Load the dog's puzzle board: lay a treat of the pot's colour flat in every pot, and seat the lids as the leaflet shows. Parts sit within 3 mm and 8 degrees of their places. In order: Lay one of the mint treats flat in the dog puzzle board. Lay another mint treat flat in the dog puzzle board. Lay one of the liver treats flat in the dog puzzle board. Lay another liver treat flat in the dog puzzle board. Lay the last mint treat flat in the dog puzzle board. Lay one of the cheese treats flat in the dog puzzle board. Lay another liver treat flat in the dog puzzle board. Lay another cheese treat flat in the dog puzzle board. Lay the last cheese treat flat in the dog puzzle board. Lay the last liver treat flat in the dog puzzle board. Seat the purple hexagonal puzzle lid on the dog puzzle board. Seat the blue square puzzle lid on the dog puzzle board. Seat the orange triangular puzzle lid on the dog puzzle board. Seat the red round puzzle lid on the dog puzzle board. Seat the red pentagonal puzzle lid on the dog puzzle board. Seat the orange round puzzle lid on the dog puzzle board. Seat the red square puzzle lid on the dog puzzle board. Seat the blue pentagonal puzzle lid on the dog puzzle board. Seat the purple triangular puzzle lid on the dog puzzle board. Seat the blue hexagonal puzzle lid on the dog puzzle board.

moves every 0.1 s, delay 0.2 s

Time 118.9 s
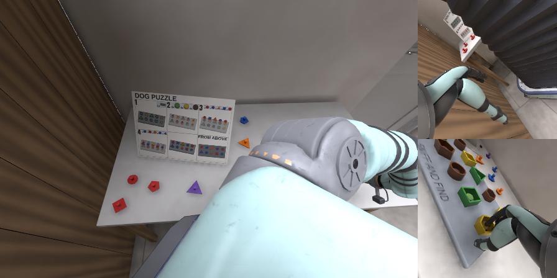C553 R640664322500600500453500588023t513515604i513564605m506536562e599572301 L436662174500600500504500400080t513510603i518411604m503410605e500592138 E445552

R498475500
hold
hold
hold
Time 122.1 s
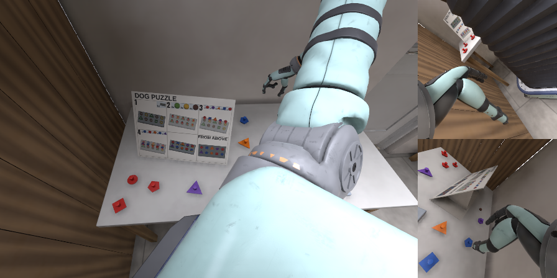C553 R566607392500600500404500527030t513510604i513569605m506536562e559515343 L437662174500600500504500400080t513510603i518411604m503410605e500592137 E445552

R498506500e501508500 L499507500e493497485
R498512500e500514500 L499513500e490500483
R498516500e499518501 L499517499e490504484
R499521500e499522502 L499521499e489507486
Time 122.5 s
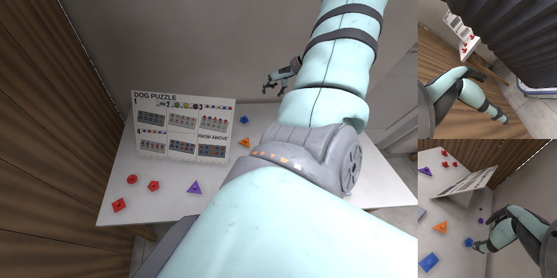C553 R566607392500600500404500527030t513510604i513569605m506536562e560516343 L437662173500600500504500400080t513510603i518411604m503410605e498590132 E445552

R499525500e500524502 L499525500e488510489
R499522500e498522502 L499523500500500499500e490511492
R499518499e495519503 L499519500e492510494
R498516499e495517503 L499516500e493509495
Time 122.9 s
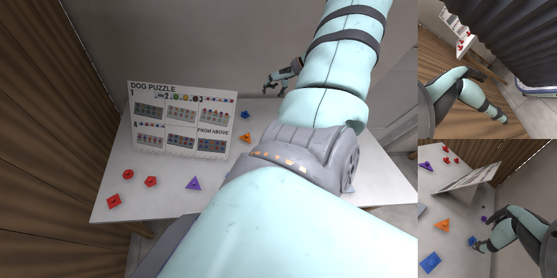C554 R568608390500600500404500528030t513510604i513569605m506536562e563517342 L440663171500600500504500400080t513510603i518411604m503410605e496584126 E445552

R498515499500500499500e496517502 L499516499e494509496
R499517500e495519503 L500518499e493510496
R499517500e494520504 L500518500e493510497
R499517500e494519504 L499517500e493510497
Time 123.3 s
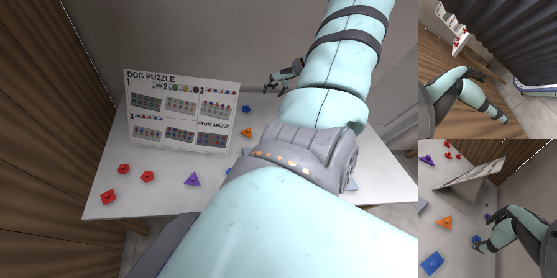C555 R571608388501600500404501528030t513510604i513569605m506536562e563516341 L442663169501600500504500400080t513510603i518411604m503410605e495580122 E445552

R499516500e494519504 L499517499e493510498
R499516499e494519504 L500517499e494511498
R499516499e493520504 L500517500e494511499
R500519499e493523505 L499520500e492512499
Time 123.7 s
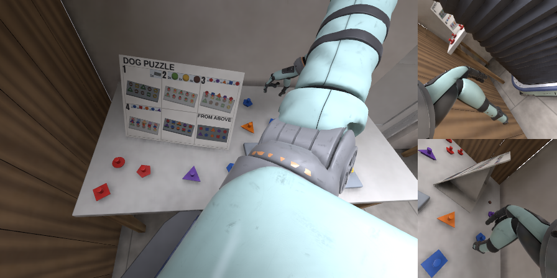C556 R575607386501600500404501528030t513510604i513569605m506536562e564515341 L446662167501600500504500400080t513510603i518411604m503410605e495576118 E445552

R499519499e492523505 L499521499e491512499
R499520500e491524506 L499520499e492512500
R499519500e491524506 L499520500e492512500
R500519499e491524506 L499520500e491512500
